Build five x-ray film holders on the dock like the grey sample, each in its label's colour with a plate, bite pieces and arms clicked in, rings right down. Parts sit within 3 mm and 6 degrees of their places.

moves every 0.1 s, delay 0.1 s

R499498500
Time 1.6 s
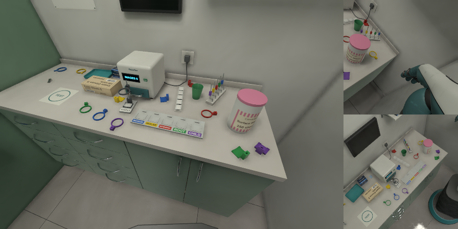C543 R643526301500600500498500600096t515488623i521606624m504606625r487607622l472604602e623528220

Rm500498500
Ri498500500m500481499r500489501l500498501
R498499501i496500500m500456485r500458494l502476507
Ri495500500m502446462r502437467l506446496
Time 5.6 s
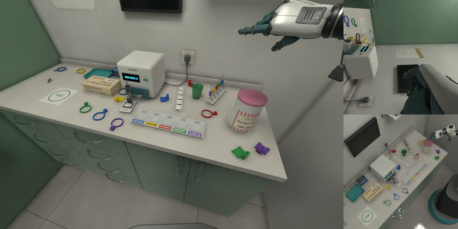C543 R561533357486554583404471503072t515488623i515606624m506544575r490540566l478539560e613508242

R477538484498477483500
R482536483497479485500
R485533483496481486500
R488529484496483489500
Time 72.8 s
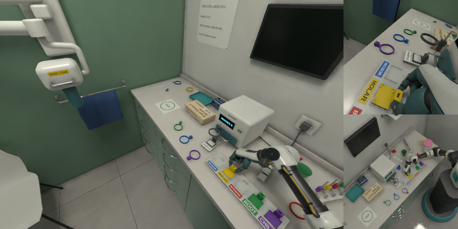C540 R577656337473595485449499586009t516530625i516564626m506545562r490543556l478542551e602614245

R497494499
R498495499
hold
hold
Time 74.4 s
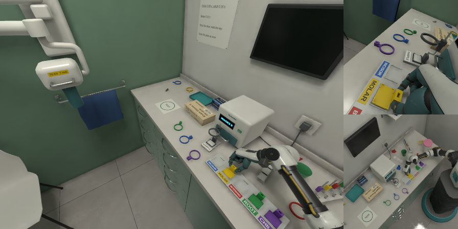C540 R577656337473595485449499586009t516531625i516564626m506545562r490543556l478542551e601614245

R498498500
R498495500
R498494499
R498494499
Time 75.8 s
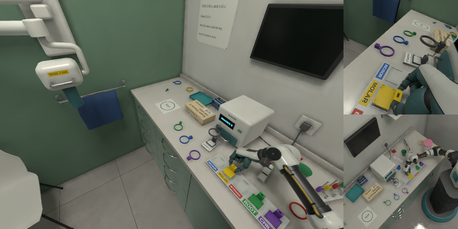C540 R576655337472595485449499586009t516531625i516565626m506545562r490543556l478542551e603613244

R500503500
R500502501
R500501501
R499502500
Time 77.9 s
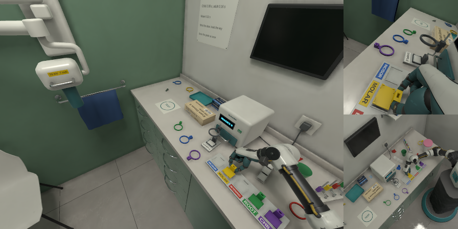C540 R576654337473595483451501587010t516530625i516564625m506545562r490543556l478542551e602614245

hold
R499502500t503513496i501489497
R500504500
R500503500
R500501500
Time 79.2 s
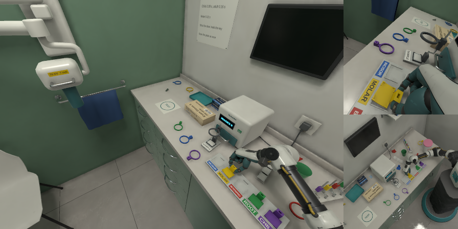C540 R577656337473595484450501587010t517530625i515564625m506545562r490543556l478542551e601614245

hold
R499499500
hold
Rt499513496i501490497
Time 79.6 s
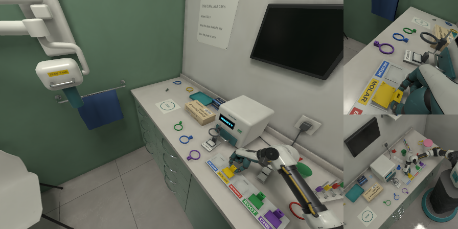C540 R577656337473595483450501587010t517530625i515564625m506545562r490543556l478542551e601614245

R499499500
Rt499512496
Rt501506499i501495499
R498501500t501500500i501500500
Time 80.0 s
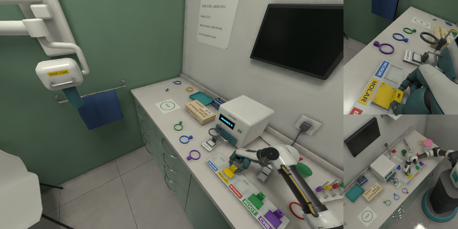C540 R577656337473595483450501587010t515530625i515564625m506545562r490543556l478542551e601614245

Rt501497500i500502500
Rt501496500i500504500
Rt501496500i500505500
Rt500496500i500502500m500500501r500499501l500500501
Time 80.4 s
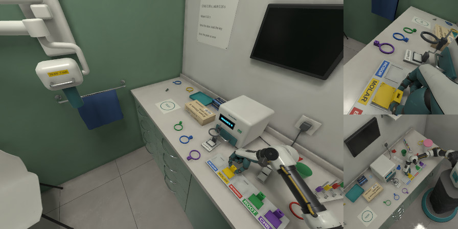C540 R577657337473595483450501587016t517525625i516568625m506545562r490543556l478542551e601615245

Rt499498500i500501500m500499505r500498504l500499504
Rt499500500m500498507l500499503
R496499497501500500500m500498508r500498506l501498505
R491499495502500500500t499501500m500500506r500499504l500500503
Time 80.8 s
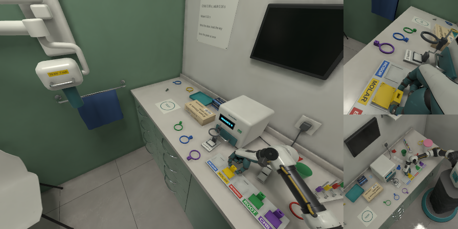C540 R577657337473595483450501587018t516524625i516569625m506543568r490541559l478541554e601615245

R487499493503500501500m500500504r500500504l500500503
R484499495505500503500r500500502l500500502
R485500500505500504500m500500502r500500503l501499503
R486500507505500503500l501499502
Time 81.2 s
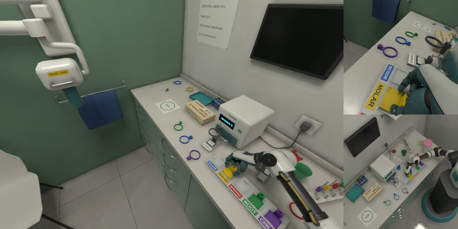C540 R571657335470595489451494587017t515524625i516569625m507543574r490540565l478540559e600616241

R490504509504500502500
R494510507
R498512503
R498516500
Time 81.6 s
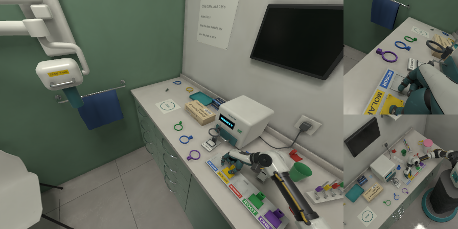C539 R569658339468595493450490586019t517522625i516569625m507543574r490540566l479539560e597619243

R498517499t497503499
hold
hold
Rt494501501
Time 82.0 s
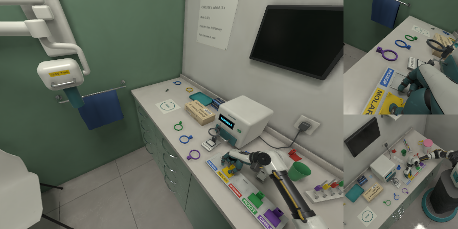C539 R569659340469595492450491586017t519524623i516569625m507543574r490540566l479539560e596620245

R496515500t493502501
hold
R496512499t492503501
R497509499t491503501
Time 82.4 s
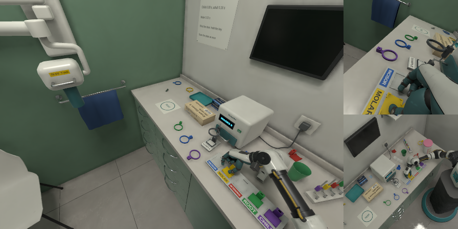C539 R569659340469595492450492586018t518523624i516569625m507543574r490540566l479539560e596620245

R497506499t491503501
R498504499t491504500
R500504499
hold
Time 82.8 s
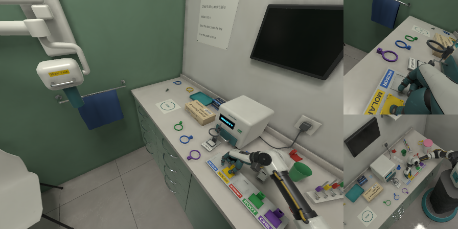C539 R569658338468595492451491586017t516524625i516569625m507543574r490540566l479539560e597619243

R502505500
R502505500t492503499
hold
Rt491502498
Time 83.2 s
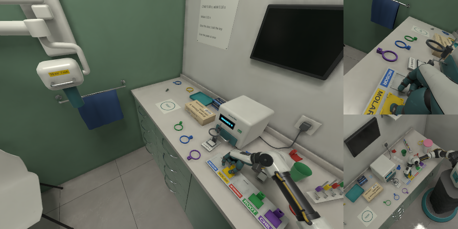C539 R569658338468594492451490587015t516526625i516569625m507543574r490540566l479539560e598618243

Rt491501498
hold
Rt491500499
R501503500t492499499
Rt493498500
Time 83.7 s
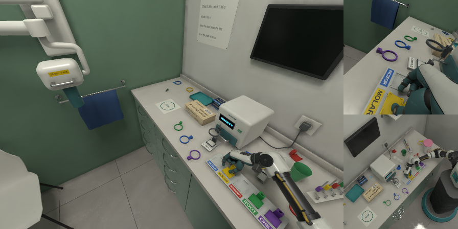C539 R570658338468594492451490587014t514527623i516569625m507543574r490540566l479539560e598618242

R502502499
R502502499t494496501
R503502499t495495501
R503502498t496494501
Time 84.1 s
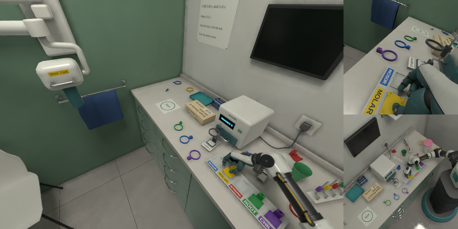C540 R570658337468594493451490586013t513528624i516569625m507543574r490540566l479539560e599617241

Rt496493501
Rt497493501
Rt497492501
Rt498491501
hold
Rt499490501
R501504498t499490501
R501506498t499490501
R501508497t499489501
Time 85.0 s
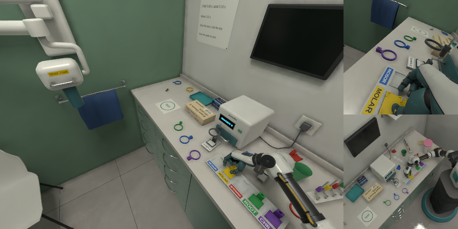C540 R571658337468594493451489586014t514527624i516569625m507543574r490540566l479539560e600617241

R500509497t499489502
R500511496t498488502
R500512496t498487502
Rt498486502
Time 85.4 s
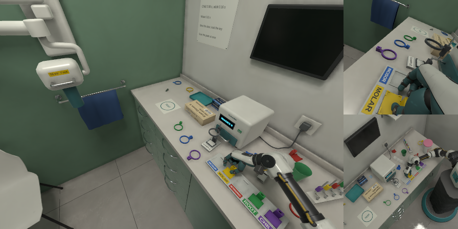C539 R571659338468595494451489586013t515528623i516569625m507543574r490540566l479539560e600617241

Rt498485502
Rt498484503
Rt497483503
Rt497482503
R499510497t497481502
R499507497t497480502
R499505496t497479502
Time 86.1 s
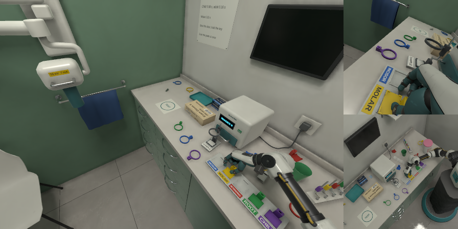C539 R571659337468595493451490586013t515528624i516569625m507543574r490540566l479539560e600617241

R500503495t497479502
R501502495
R501502495
R501503495
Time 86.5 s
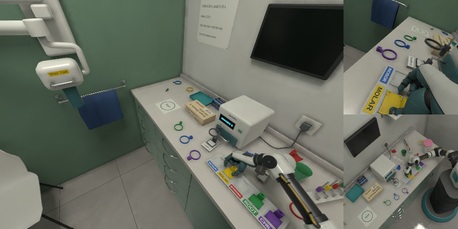C540 R572658336468594493451490586024t515517626i516569625m507543574r490540566l479539560e601615240

R501503495t498492499
Rt498496499
Rt499503499
Rt499505500
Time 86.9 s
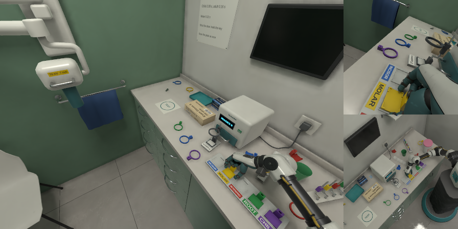C540 R572659335468594493451490586030t513511625i516569625m507543574r490540566l479539560e602615239

R499499500t500508500
Rt501509500
Rt501510499
Rt501510499
Rt501511498
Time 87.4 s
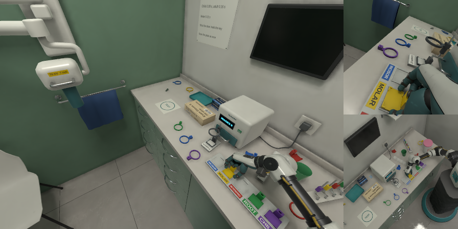C540 R572659335468594492451490586024t514517625i516569625m507543574r490540566l479539560e602615239

R498498501t500511498
R497494502t500511498
R496489504t500511498
R493488507
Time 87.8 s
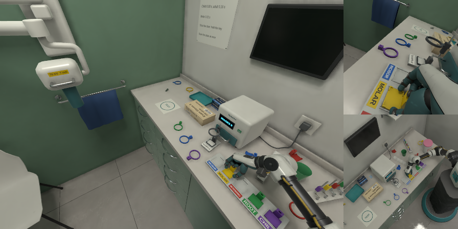C539 R572658335468594492451490586019t515522624i516569625m507543574r490540566l479539560e602614239

R490491509t500509499
R489499508t500500501
R492506506t500496501
R495511503t500495501
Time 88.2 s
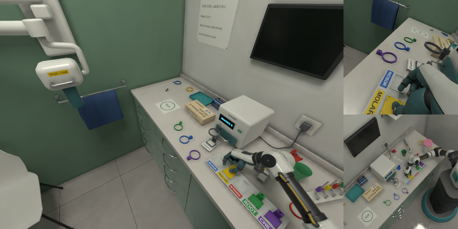C540 R569656337468594493451490586013t515528624i516569625m507543574r490540566l479539560e598618241

R498512501
R499511500
R499514499
R498513499
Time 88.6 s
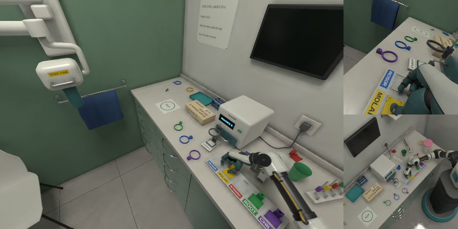C539 R568659339468595493450490586015t516526624i516569625m507543574r490540566l479539560e596620244

Rt498497501
Rt497496501
Rt496495501
Rt496495502
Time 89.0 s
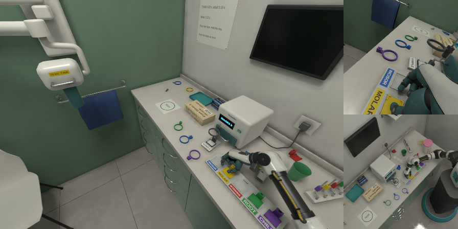C539 R569659339469595492450491586015t517526623i516569625m507543574r490540566l479539560e596620244

R497507498t495495502
R497499498
R498487499500504501500t495494501
R501473499499509499500t496494501
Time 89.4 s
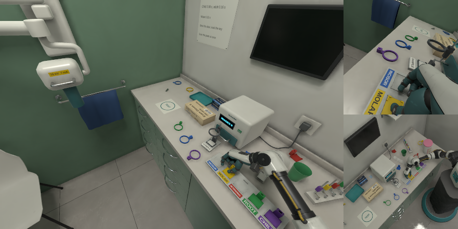C540 R568658338468595492451491587017t514524625i516569625m507543574r490540566l479539560e597619242

R508467501497516496500t501500500
R518472505496523493500t503503499
R529481510496527491500
R539489514496529489500
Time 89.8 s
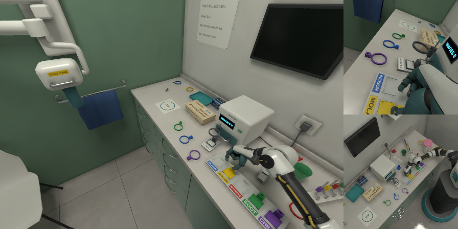C540 R572648339472596495470497595019t514522625i516569625m507543574r490540566l479539560e602615240

R546496517496529489500i499500500
R548502519497529489500
R547505520498529490500
R544505520498529490500
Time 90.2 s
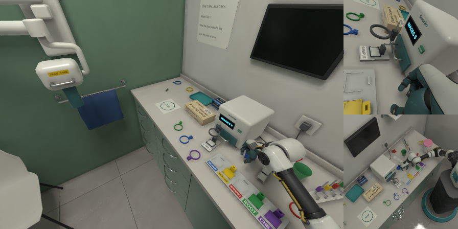C540 R591646346485599499511503599017t515524624i515569625m507543574r490540566l479539560e599616244

R539503519498527491500
R533502517499522492500
R524504512499516494500
R516507507499510495500
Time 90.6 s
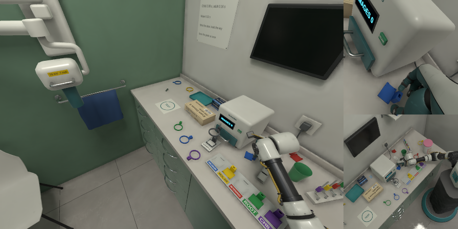C540 R608648353496600500547502588017t515524624i515569625m507543574r490540566l479539560e590621254

R508507503500505497500
hold
hold
hold
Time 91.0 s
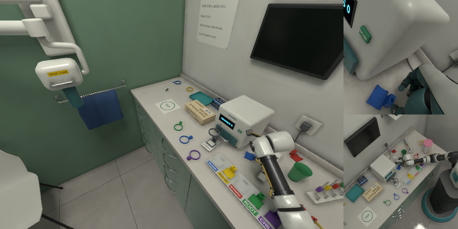C540 R613651355500600500555500583017t515524624i515569625m507543574r490540566l479539560e587622258

R499506499
R499514499500501500500
R499517499
R499515500
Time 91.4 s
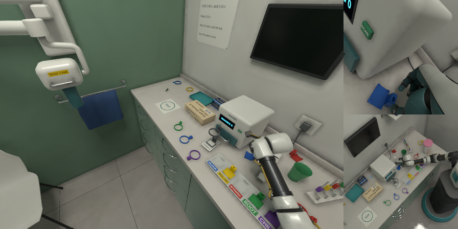C540 R613655355500600500556500583017t515524624i515569625m507543574r490540566l479539560e586623257

R499511500
R499507499
R499503499
hold
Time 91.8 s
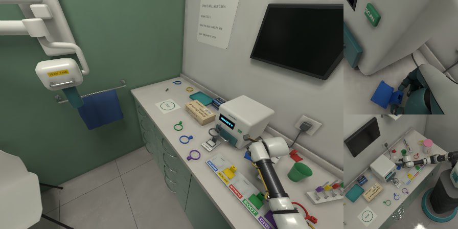C540 R613659355500600500556500583017t515524624i515569625m507543574r490540566l479539560e584624257

hold
hold
Rt500504500i500495500
hold
Ri500495500
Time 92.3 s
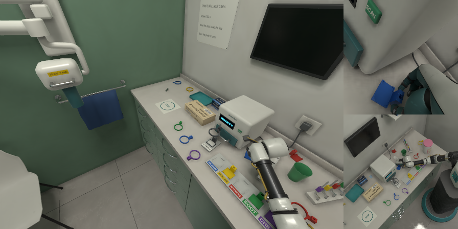C540 R613660355500600500556500583014t515526624i515567625m507543574r490540566l479539560e584624257

Rt500503500i501495500
Rt500501500i500499500
Rt500503500i500496499m500500499
Rt501508498i501492497m500500497r500500497l500500498
Rt501511497i502489496l501500497
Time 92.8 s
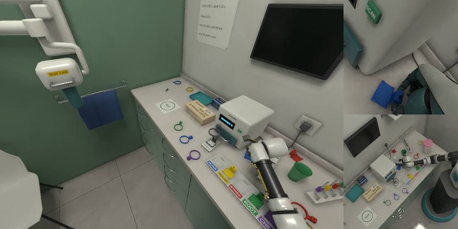C540 R613660355500600500556500583011t515528624i515564626m507543574r490540566l479539560e584624257

R499496499i502490497m500500497r500500497
R499491499t501511497i502489497m500500497r500500497l501501497
R499487499m500500497
R499484500i501489497m500500497r500500497l500500498
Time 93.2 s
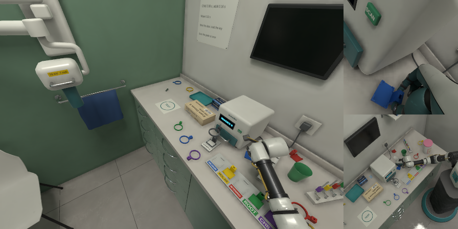C540 R613658355500600500556500583009t515529624i516563625m507544570r491540562l479540556e585624257

R499486500m500500497r499500497l500500498
hold
R499497499m500500497r500501497l500501498
hold
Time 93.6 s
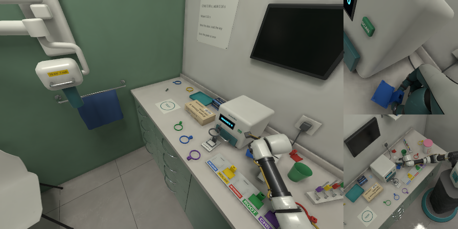C540 R613654355500600500556500583009t515529624i515563625m507544567r490540559l479540554e586623257

hold
R496492495499497499500m500501498r499501499l500501499
R491485489499493498500
R479480481499485496500
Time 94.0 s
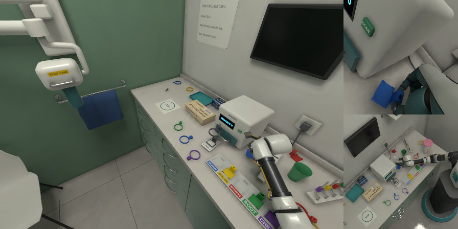C540 R612652354501600499554500584010t515529624i515563625m507544564r490542557l478541552e588623255

R468479476499478496500r500501499l500500499
R456477481499473498500
R449476491500470501500
R444482501501468503500
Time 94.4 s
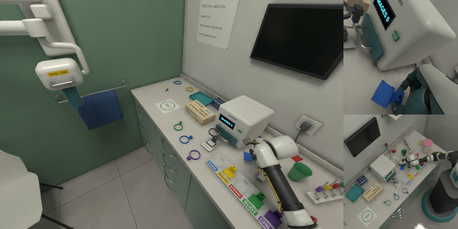C540 R598644347505600500524499597010t515529624i515563625m507545563r490542556l478542551e591622248

R444492506501467503500
R447504507500466503500
R452514506499467503500
R461521506498471502500
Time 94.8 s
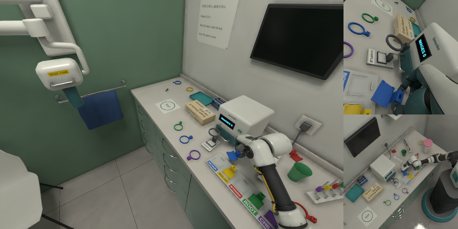C540 R579642348502600502484498599010t515529624i515563625m507545563r490543556l478542551e585625251

R472524507498476502500
R483521507498484501500
R492517505498492501500
R496509502499497500500
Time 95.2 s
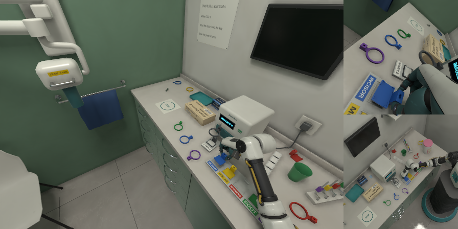C540 R567652351500600499451501587010t515529624i515563625m507545563r490543556l478542551e576628256

hold
R499498500
hold
hold
R499501500
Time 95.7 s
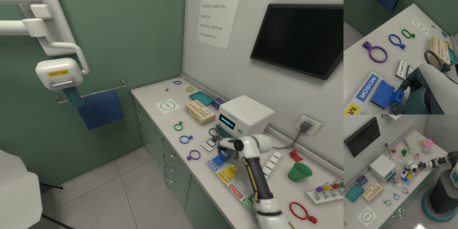C540 R567654352500600498448501586010t515529624i515563625m507545563r490543556l478542551e575629258

R500503500501501500500
R500503500
R501501500500500500500
R500500500
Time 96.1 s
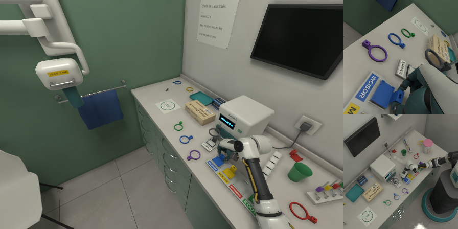C540 R567655352500600499449501586010t515529624i515563625m507545563r490543556l478542551e574629257

R499500500
R498501499
R499501499
hold
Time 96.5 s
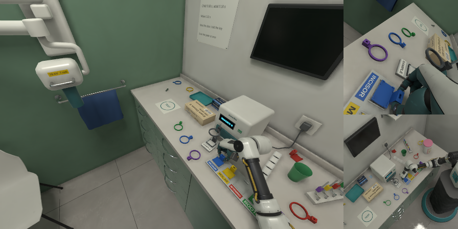C540 R567656352500600499449501586010t515529624i515563625m507545563r490543556l478542551e574629257

hold
hold
Rt501506499i501495499
Rt500499500i500499500
Rt500498500i500502500
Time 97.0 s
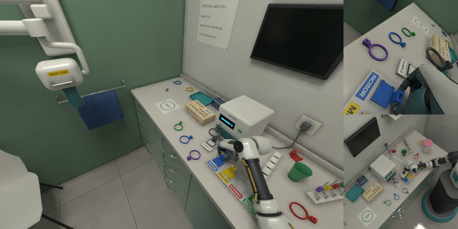C540 R567657352500600499449501586010t515529624i515563625m507545563r490543556l478542551e574629257

Rt500496500i500504500
hold
Rt500499500i500503500m500500501r500500501l500500501
Rm500499505r500500503l500499504
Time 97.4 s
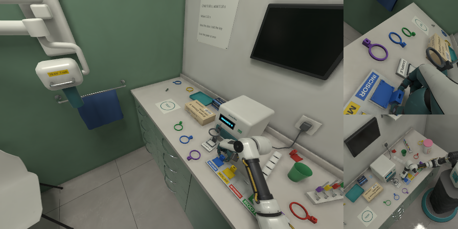C540 R567657352500600499449501586016t515525624i515567625m507545563r490543556l478542551e574629257

Ri500501500m500500506r500497505l501497504
R496499498501500500500t500499500i500501500m499500506r500498506l501499504
R492499495502500501500m499500506r500499503l500500503
R487499493503500502500m500499504r500500502l500500503
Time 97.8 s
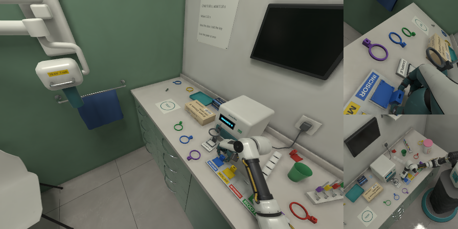C540 R566657351499600499449500586017t515525624i515569625m506544570r490540562l478540556e574629255

R484498494504500503500m500500503r500500502
R484499499505500503500l501500502
R487500506505500503500r500500502
R490503509504500502500m500500501r500500502l501500501
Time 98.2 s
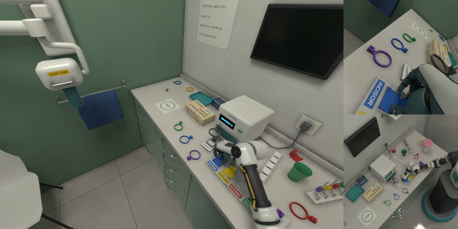C540 R561657350496600504449494586017t515524624i515569625m506544573r490540564l478539558e572631253

R494508507503500501500r500500502
R497512503
R499512500
R499514499
